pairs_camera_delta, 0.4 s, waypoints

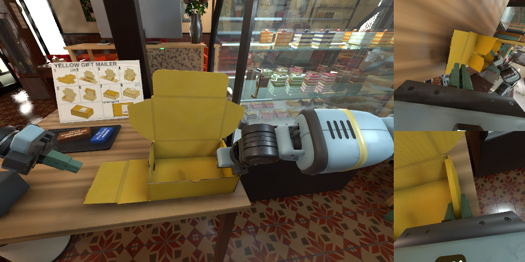R 95 111 505, -17 40 90, 98 -2 19, 9. L -318 93 398, 72 50 48, 67 -67 -31, 3. Base. Camera 407, 0 -83 -56

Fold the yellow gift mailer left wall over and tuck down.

R: position x=+3 y=+4 z=+4 rotation rx=+0.4 ry=-3.7 rz=+4.6 grip=-9 | L: position x=+23 y=+43 z=+34 rotation rx=+0.4 ry=+1.5 rz=-2.2 grip=+3 | base forward=+0 left=+0 turn_left=+0.0
